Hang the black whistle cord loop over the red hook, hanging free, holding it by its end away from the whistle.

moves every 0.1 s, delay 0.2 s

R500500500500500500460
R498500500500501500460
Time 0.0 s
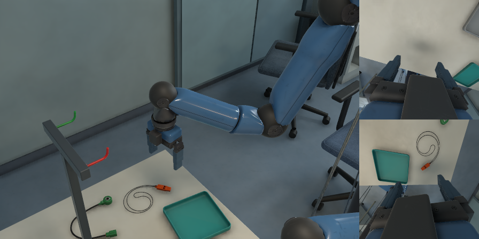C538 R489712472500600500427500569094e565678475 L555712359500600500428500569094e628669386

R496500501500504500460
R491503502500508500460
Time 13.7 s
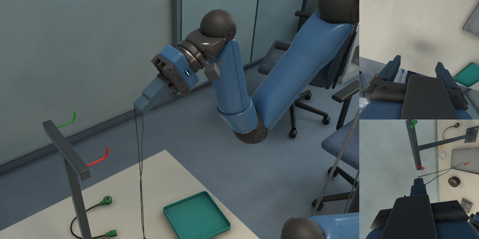C538 R479621412431550448540587529000e546666455 L555712359500600500428500569094e628669386

hold
hold
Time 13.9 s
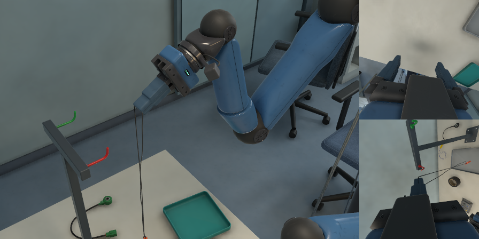C538 R479621412431550448540587529000e546666455 L555712359500600500428500569094e628669386

hold
hold
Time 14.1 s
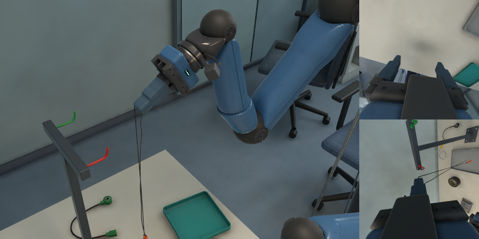C538 R479621412431550448540587529000e546666455 L555712359500600500428500569094e628669386

hold
hold
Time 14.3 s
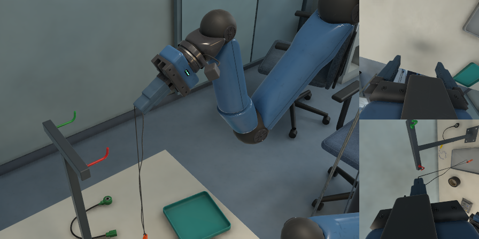C538 R479621412431550448540587529000e546666455 L555712359500600500428500569094e628669386

hold
hold
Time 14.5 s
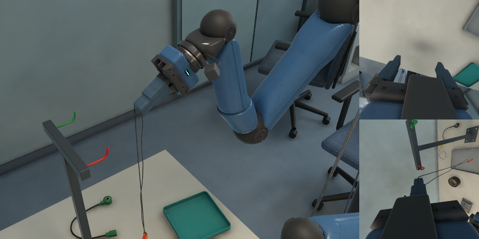C538 R479621412431550448540587529000e546666455 L555712359500600500428500569094e628669386

hold
hold
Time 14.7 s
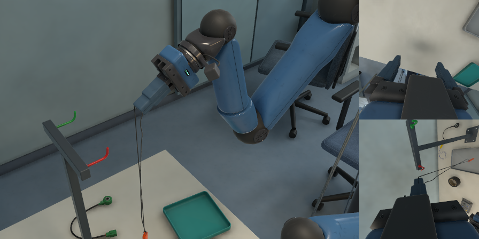C538 R479621412431550448540587529000e546666455 L555712359500600500428500569094e628669386

hold
hold
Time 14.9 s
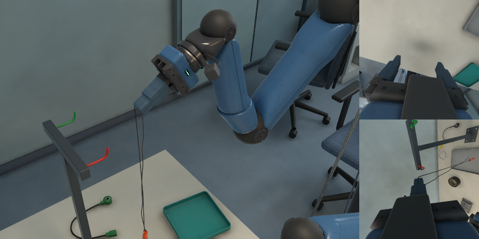C538 R479621412431550448540587529000e546666455 L555712359500600500428500569094e628669386

hold
hold
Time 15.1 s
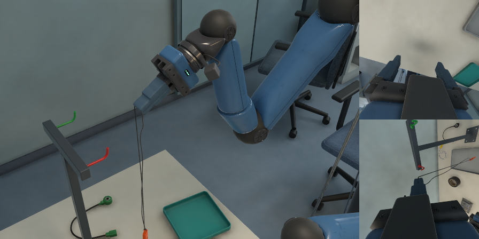C538 R479621412431550448540587529000e546666455 L555712359500600500428500569094e628669386

hold
hold
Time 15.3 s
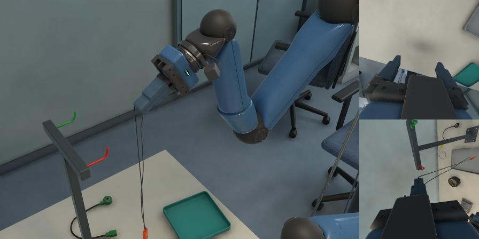C538 R479621412431550448540587529000e546666455 L555712359500600500428500569094e628669386

hold
hold
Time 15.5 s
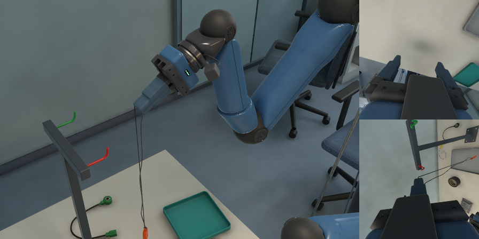C538 R479621412431550448540587529000e546666455 L555712359500600500428500569094e628669386

hold
hold
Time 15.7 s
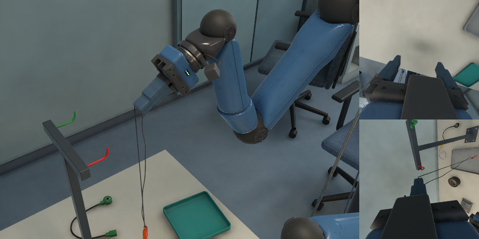C538 R479621412431550448540587529000e546666455 L555712359500600500428500569094e628669386

hold
hold
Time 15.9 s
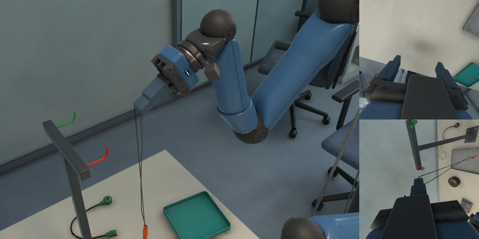C538 R479621412431550448540587529000e546666455 L555712359500600500428500569094e628669386

hold
hold
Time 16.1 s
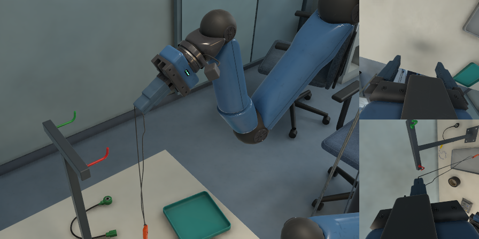C538 R479621412431550448540587529000e546666455 L555712359500600500428500569094e628669386

hold
hold
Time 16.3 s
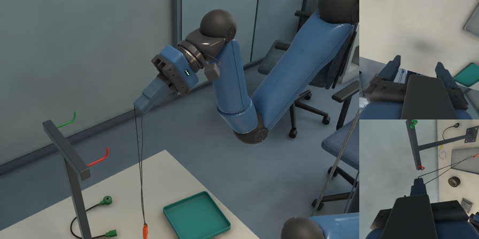C538 R479621412431550448540587529000e546666455 L555712359500600500428500569094e628669386

hold
hold
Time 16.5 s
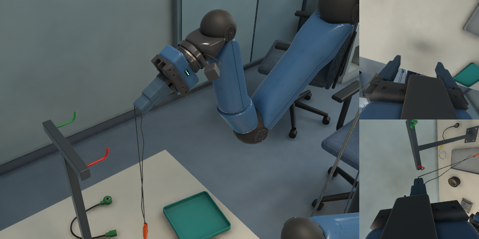C538 R479621412431550448540587529000e546666455 L555712359500600500428500569094e628669386

hold
hold
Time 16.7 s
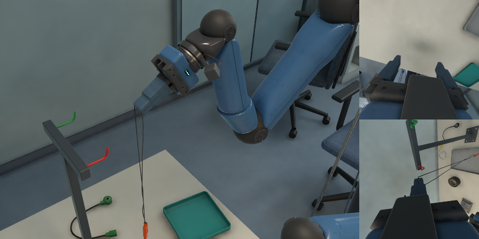C538 R479621412431550448540587529000e546666455 L555712359500600500428500569094e628669386

hold
hold
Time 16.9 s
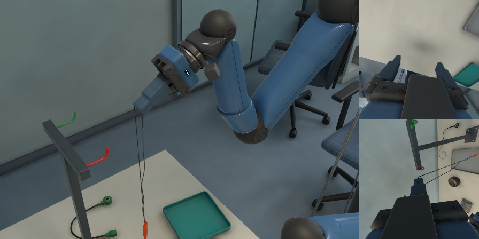C538 R479621412431550448540587529000e546666455 L555712359500600500428500569094e628669386

hold
hold
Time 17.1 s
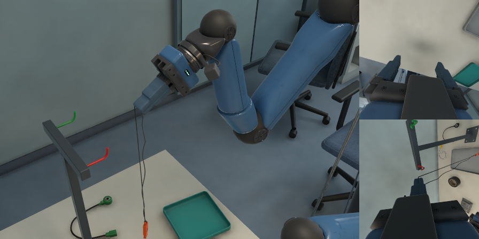C538 R479621412431550448540587529000e546666455 L555712359500600500428500569094e628669386

hold
hold
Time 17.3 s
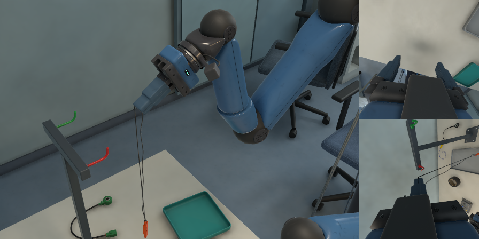C538 R479621412431550448540587529000e546666455 L555712359500600500428500569094e628669386

hold
hold
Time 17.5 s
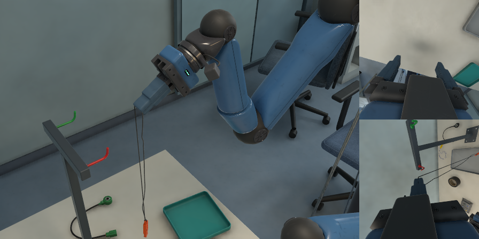C538 R479621412431550448540587529000e546666455 L555712359500600500428500569094e628669386

hold
hold
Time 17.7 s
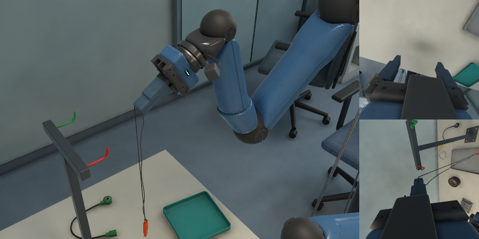C538 R479621412431550448540587529000e546666455 L555712359500600500428500569094e628669386

hold
hold
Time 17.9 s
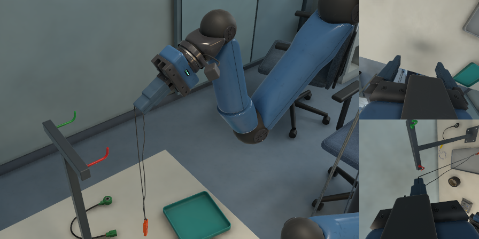C538 R479621412431550448540587529000e546666455 L555712359500600500428500569094e628669386

hold
hold
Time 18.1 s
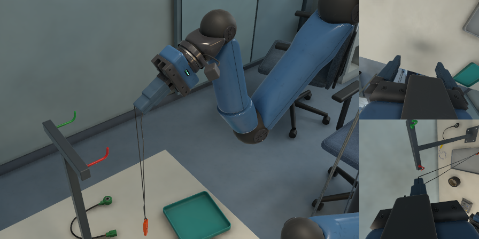C538 R479621412431550448540587529000e546666455 L555712359500600500428500569094e628669386

hold
hold
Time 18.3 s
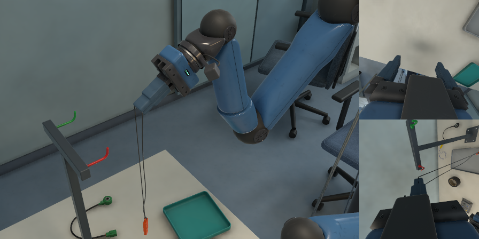C538 R479621412431550448540587529000e546666455 L555712359500600500428500569094e628669386

hold
hold
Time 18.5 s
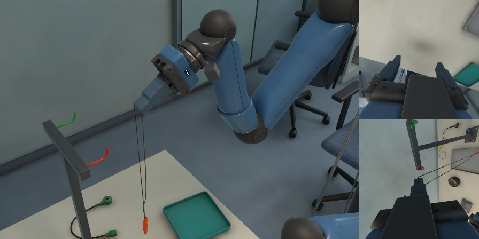C538 R479621412431550448540587529000e546666455 L555712359500600500428500569094e628669386

hold
hold
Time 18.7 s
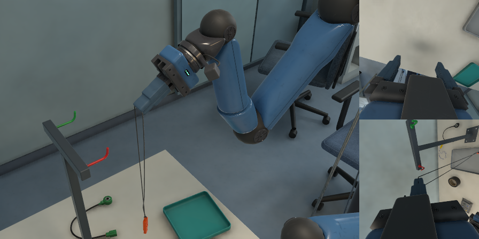C538 R479621412431550448540587529000e546666455 L555712359500600500428500569094e628669386

hold
hold
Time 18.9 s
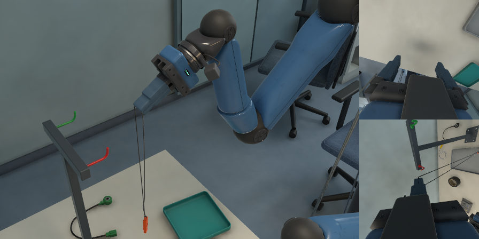C538 R479621412431550448540587529000e546666455 L555712359500600500428500569094e628669386

hold
hold
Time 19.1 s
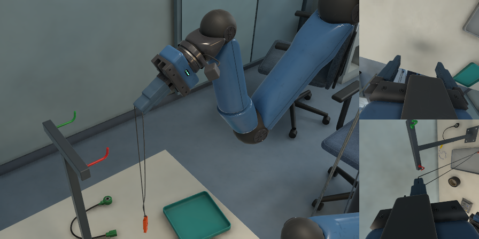C538 R479621412431550448540587529000e546666455 L555712359500600500428500569094e628669386

hold
hold
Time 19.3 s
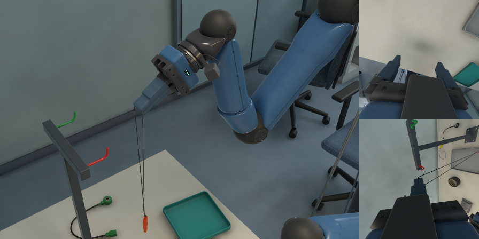C538 R479621412431550448540587529000e546666455 L555712359500600500428500569094e628669386

hold
hold
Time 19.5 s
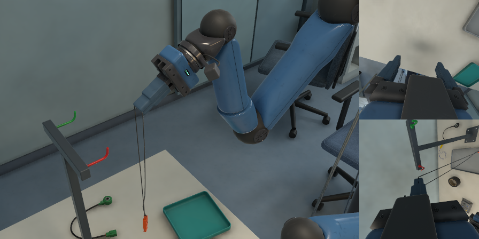C538 R479621412431550448540587529000e546666455 L555712359500600500428500569094e628669386

hold
hold
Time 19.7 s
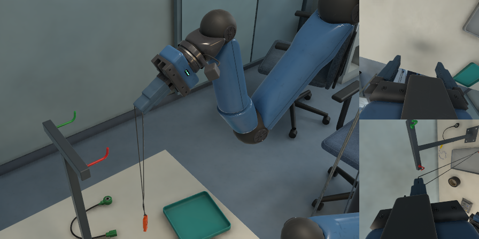C538 R479621412431550448540587529000e546666455 L555712359500600500428500569094e628669386

hold
hold
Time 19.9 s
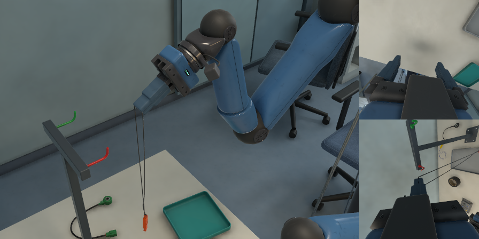C538 R479621412431550448540587529000e546666455 L555712359500600500428500569094e628669386

hold
R498501498
R495504496
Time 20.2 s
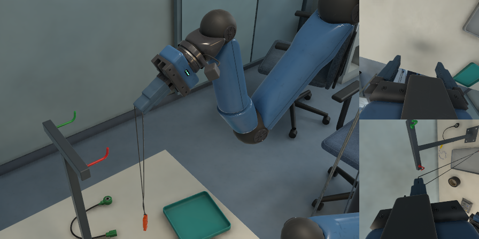C538 R479621412431550448540587529000e546666455 L555712359500600500428500569094e628669386

R491508492
R487510489500501501500
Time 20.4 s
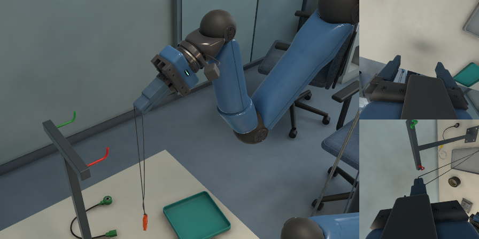C538 R479621412431550448540587529000e546666454 L555712359500600500428500569094e628669386

R485511488
R485512487
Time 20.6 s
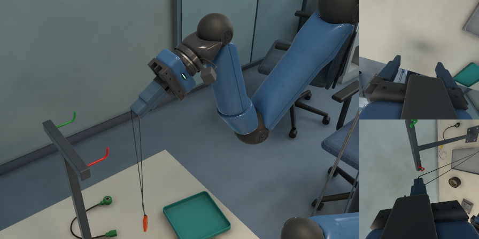C538 R477623410431550448540587529000e547666454 L555712359500600500428500569094e628669386

R484511487
R484509487
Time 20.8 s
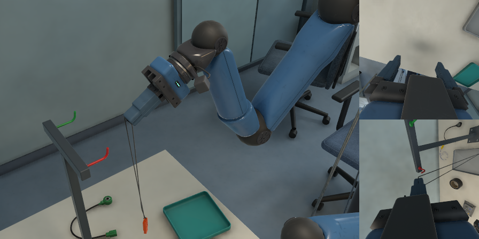C538 R474625407430550448540587529000e548667454 L555712359500600500428500569094e628669386

R484504488
R485501488
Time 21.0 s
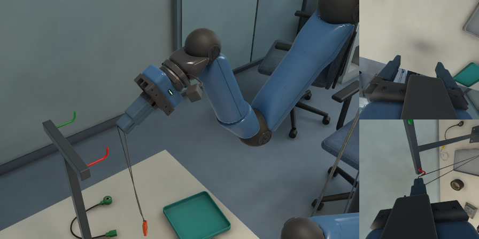C538 R470628404430550448540587529000e548667453 L555712359500600500428500569094e628669386

R485500488
R484500489
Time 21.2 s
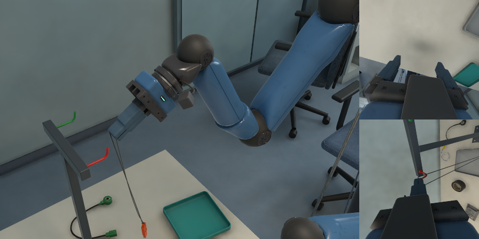C538 R466629401430550448540587529000e548666452 L555712359500600500428500569094e628669386

R486499493
R489499498
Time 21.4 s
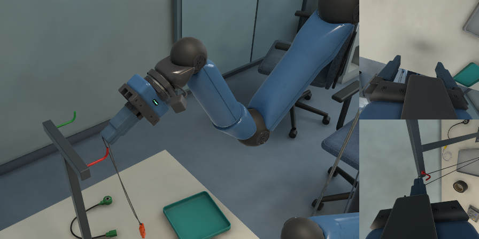C538 R463629399430550448540587529000e546664451 L555712359500600500428500569094e628669386

R490499504
R492500509
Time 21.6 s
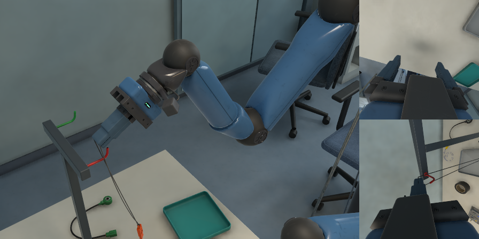C538 R459629397430550448540587529000e544663450 L555712359500600500428500569094e628669386

R493502510
R494505509
